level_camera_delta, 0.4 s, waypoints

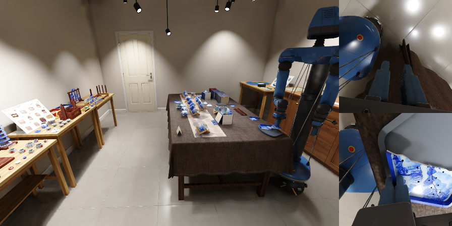R 1026 661 1286, 0 100 0, -100 0 -3, 5. L 1194 647 1086, 0 100 0, -85 0 -53, 22. Base. Camera 1504, -1 37 93, 100 3 0

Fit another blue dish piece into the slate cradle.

R503507494500500500495 L500501500500500500500 B500500500
